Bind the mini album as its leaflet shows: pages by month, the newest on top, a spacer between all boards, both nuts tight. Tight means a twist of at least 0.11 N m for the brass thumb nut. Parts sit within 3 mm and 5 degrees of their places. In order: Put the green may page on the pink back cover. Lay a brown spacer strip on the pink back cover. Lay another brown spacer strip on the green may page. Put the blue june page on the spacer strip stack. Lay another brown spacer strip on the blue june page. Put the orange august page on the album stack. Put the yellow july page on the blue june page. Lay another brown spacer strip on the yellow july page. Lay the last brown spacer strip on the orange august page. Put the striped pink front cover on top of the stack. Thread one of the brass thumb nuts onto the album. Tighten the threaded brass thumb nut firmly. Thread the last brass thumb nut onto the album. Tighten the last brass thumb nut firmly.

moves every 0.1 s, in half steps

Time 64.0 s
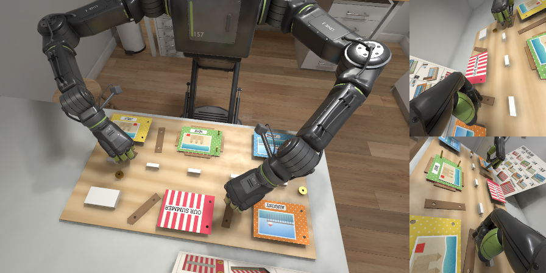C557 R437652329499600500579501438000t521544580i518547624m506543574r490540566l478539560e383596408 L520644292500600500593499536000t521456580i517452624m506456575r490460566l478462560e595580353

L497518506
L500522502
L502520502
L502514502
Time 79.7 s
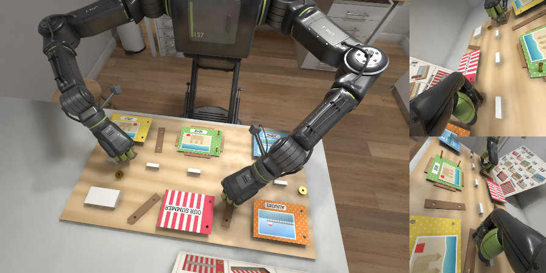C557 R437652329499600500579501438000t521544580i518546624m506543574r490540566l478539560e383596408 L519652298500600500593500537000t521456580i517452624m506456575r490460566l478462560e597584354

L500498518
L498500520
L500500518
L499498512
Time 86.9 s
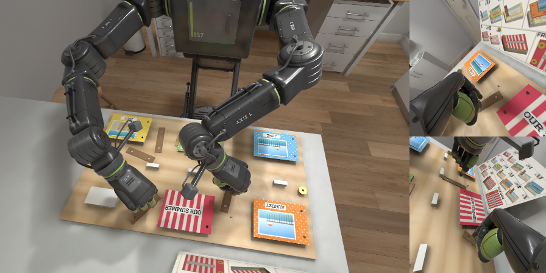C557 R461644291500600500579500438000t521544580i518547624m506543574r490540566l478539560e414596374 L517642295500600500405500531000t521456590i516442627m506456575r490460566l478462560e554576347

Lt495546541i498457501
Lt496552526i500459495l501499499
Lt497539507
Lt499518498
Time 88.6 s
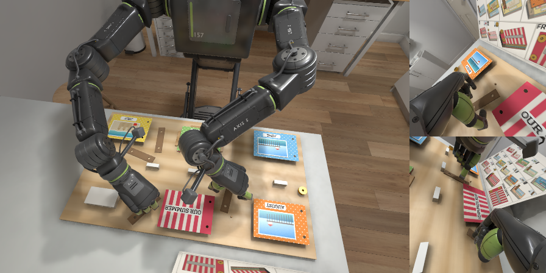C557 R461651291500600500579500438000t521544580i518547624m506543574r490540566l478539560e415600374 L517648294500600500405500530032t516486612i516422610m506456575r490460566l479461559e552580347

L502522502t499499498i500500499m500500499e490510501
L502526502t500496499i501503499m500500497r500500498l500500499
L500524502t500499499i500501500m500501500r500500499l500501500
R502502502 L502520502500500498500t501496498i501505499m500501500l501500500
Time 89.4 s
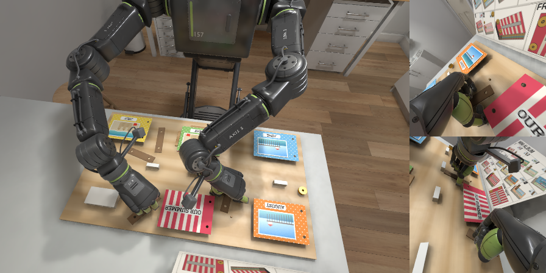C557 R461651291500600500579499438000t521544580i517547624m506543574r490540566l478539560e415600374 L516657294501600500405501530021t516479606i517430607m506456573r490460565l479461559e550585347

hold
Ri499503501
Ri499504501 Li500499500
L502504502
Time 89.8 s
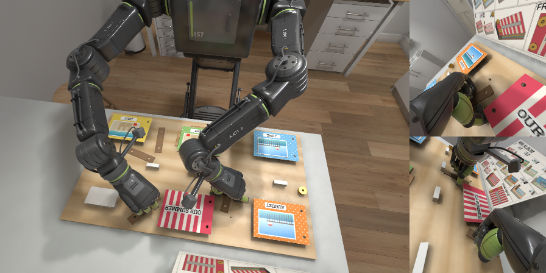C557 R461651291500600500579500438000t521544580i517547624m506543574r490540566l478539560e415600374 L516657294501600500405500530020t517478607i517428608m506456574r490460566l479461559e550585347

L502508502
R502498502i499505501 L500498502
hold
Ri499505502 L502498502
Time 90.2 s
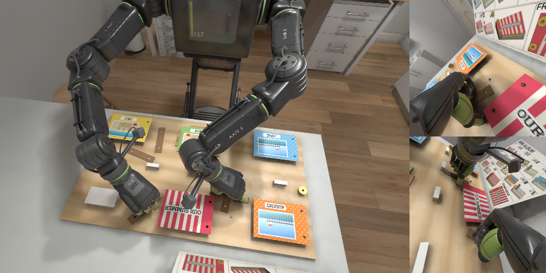C557 R461652291500600500579500438000t521544580i517547624m506543574r490540566l478539560e415600374 L516657294501600500405500530021t517478607i517428607m506456574r490460566l479461559e550585347

Ri499506502 L502498502
Ri499505501
hold
hold
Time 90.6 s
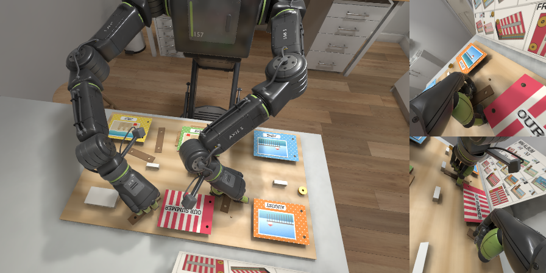C557 R461651291500600500579500438000t521544580i517550625m506543574r490540566l478539560e415600374 L516657294501600500405501530021t517478607i517428607m506456574r490460566l479461559e550585347

Lt501494499i501505500
Ri500501501
Li500505500
Ri500500501 Li500505500
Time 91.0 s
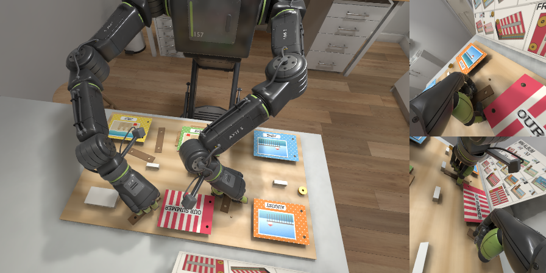C557 R461651291500600500579500438000t521544580i517550625m506543574r490540566l478539560e415600374 L516657294501600500405500530013t517473606i518433607m506456574r490460566l479461559e550585347

Li500505500
Ri499500500 Lt500499500i501505500
Ri499503501 Lt500498500i501505500
Ri499502501 Lt499500500i500501500
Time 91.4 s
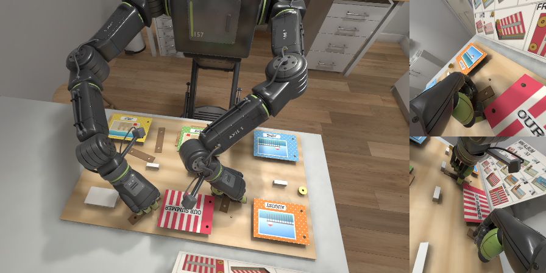C557 R461651291500600500579500439000t521544580i517550625m506543574r490540566l478539560e415600374 L517657294501600500405501530010t518472606i518437608m506457574r490460566l479461559e550585347

Ri500499500 Lt500497499i500503498m500500499r500500499l500500499
Lt500495498i501505497m500500497r500500497l501500497
hold
Ri500499500 Li501506497m500500497r500500497l501499497
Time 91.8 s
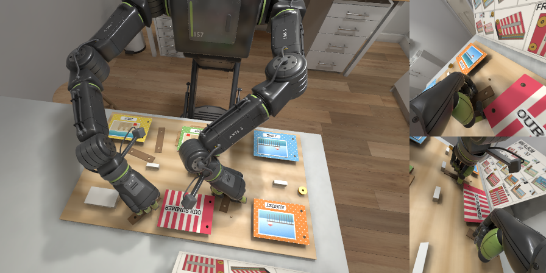C557 R461651291500600500579500439000t521544580i517548625m506543574r490540566l478539560e415600374 L516657294500600500405500530010t518471607i518436608m506456572r490460563l479461557e550585347

R500498502 Lm500500497r500500497l501500498
Lm500500497l500500498
Lm500500497r500500497l500500498
Ri500498499 L502496502
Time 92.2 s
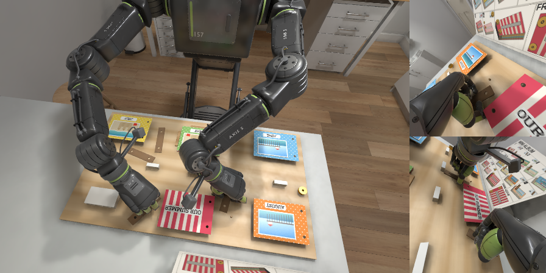C557 R461651291500600500579500439000t521544580i517549625m506543574r490540566l478539560e415600374 L516657294500600500405500530010t517471607i518436608m506456568r490460560l479460554e550585347

L502488502m500500497r500499497l500499498
Ri500497499 L502476502
Ri500501500 L500462502m500500497r500499498l500499498
Ri499500500 L500454504500502500500
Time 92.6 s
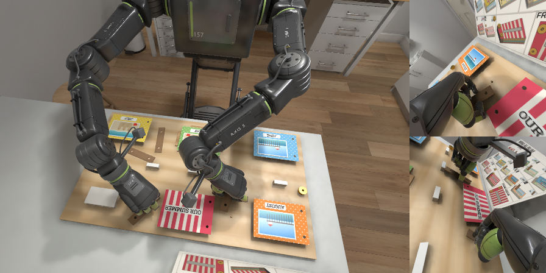C557 R461651291500600500579500439000t521544580i517547624m506543574r490540566l478539560e415600374 L517652294500600500405501530010t518471607i518437608m506456565r490459558l478459552e551582347

Ri500499500 L501446510500512502500
L500444516500524502500t500495497m500499499r499499499l500499499
L499452524500542500500e546450501
L497466532500556500500
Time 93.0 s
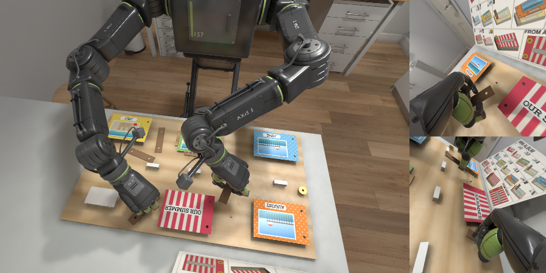C557 R461651291500600500579500438000t521544580i517547624m506543574r490540566l478539560e415600374 L516641297500600500412500548010t518471607i518436608m506456563r490458556l478458551e559573347

L498478536500562502500r500499499
Ri500501500 L498486536500562502500
L498490536498562502500
L498496536498562502500e560482512
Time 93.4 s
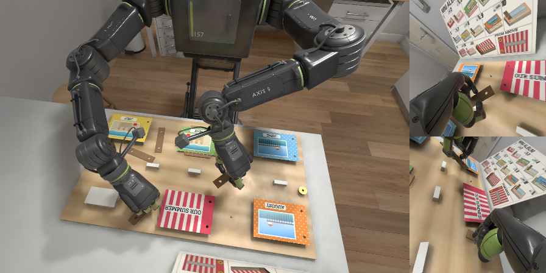C557 R461652291500600500579500438000t521544580i518546624m506543574r490540566l478539560e415600374 L516638305499600499444500583010t518471607i518436608m506455563r490457556l478458551e573567348

L498496538500562502500e554486513
L496496539500560502500e556490514
L496498537500560502500e558494516
Ri500502501 L498498536500562502500e558500518
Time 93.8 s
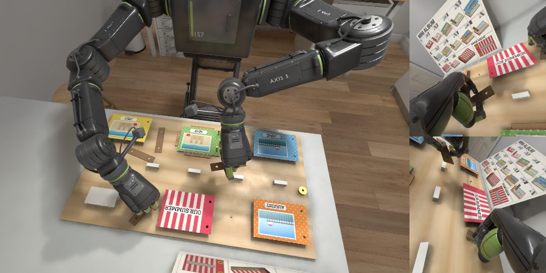C557 R461652291500600500579500438000t521544580i518545624m506543574r490540566l478539560e415600374 L515638313499600500488500599010t518471607i518436608m506455563r490457556l478458551e585564351

L498498536500562502500e558500520
L498498536500560502500e554500520
L498498536500560504500e548502521
Ri499501500 L496496537500562504500e544502522
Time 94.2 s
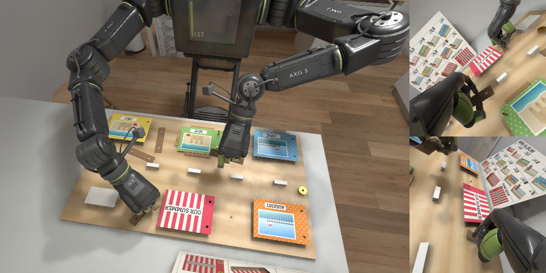C557 R461651291500600500579500438000t521544580i518547624m506543574r490540566l478539560e415600374 L514638320498600501535500594010t518471607i518436608m506455563r490457556l478458551e597564356

L496496537500562502500e538498520
L498498536500562502500e528498517
L498498536500562502500e524492516
Ri500502501 L496498535500562502500
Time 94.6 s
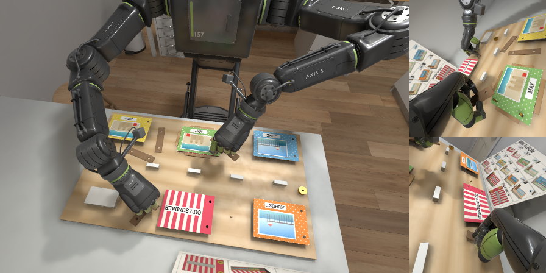C557 R461651291500600500579500438000t521544580i518546624m506543574r490540566l478539560e415600374 L514638329498600503575499567010t518471607i518436608m506455563r490457556l478458551e604563360

L496498535500560502500
L496502535500562502500
L498504534500562500500
L498510534500562500500
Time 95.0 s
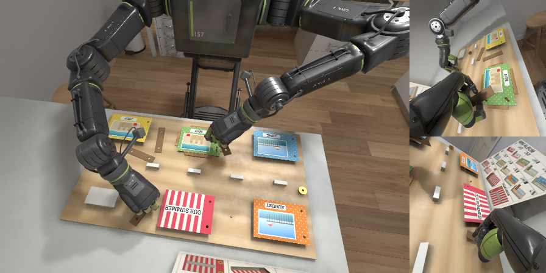C557 R461652291500600500579500438000t521544580i518548625m506543574r490540566l478539560e415600374 L513639336499600505597499525010t518471607i518436608m506455563r490457556l478458551e606566361

L496518535500562500500
L497526530500556500500
L498528520500536500500
L499524510500516500500
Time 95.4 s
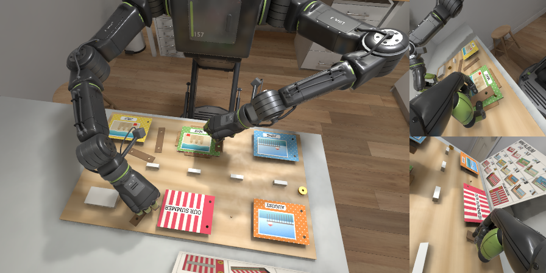C557 R461652291500600500579500439000t521544580i518548625m506543574r490540566l478539560e415600374 L512644342501600505599500487010t518471607i518436608m506455563r490457556l478458551e604576358

L500514504500506500500
hold
hold
hold
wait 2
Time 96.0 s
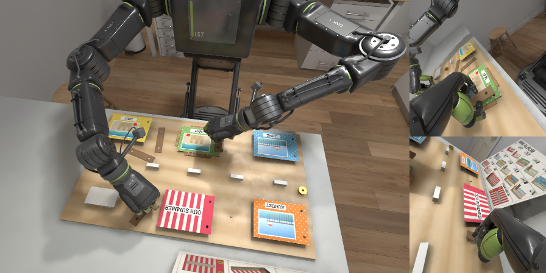C557 R461651291500600500579500438000t521544580i518548625m506543574r490540566l478539560e415600374 L512646342501600505599500484010t518471607i518436608m506455563r490457556l478458551e604577358

L498498502e494494497
hold
hold
hold
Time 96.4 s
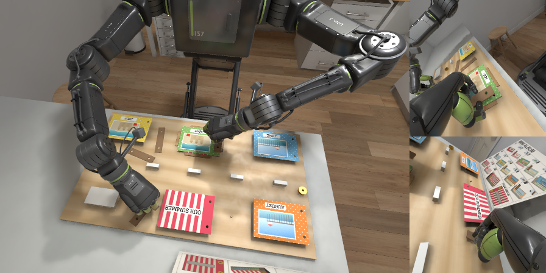C557 R461652291500600500579500438000t521544580i518548625m506543574r490540566l478539560e415600374 L512646342501600505599500484010t518471607i518436608m506455563r490457556l478458551e604576357

hold
L497500508498500500500
L495502513496500502500
L497502510496500502500
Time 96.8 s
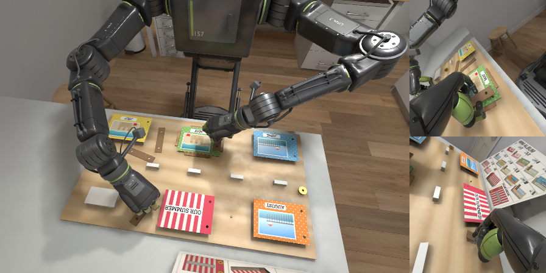C557 R461652291500600500579500439000t521544580i518548625m506543574r490540566l478539560e415600374 L511647344500600504599500484010t518471607i518436608m506455563r490457556l478458551e604576358

L500502504
L500500502
L500500502
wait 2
L500500502
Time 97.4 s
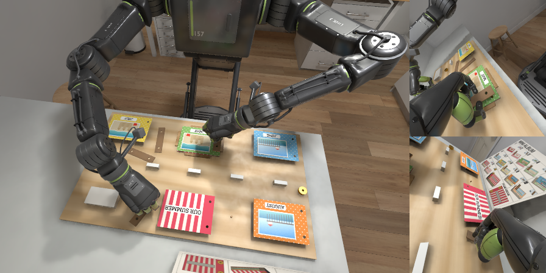C557 R461652291500600500579500438000t521544580i518548625m506543574r490540566l478539560e415600374 L511647344500600503599500484010t518471607i518436608m506455563r490457556l478458551e604577358

L500502502
L500504502
L500504502
L500504502
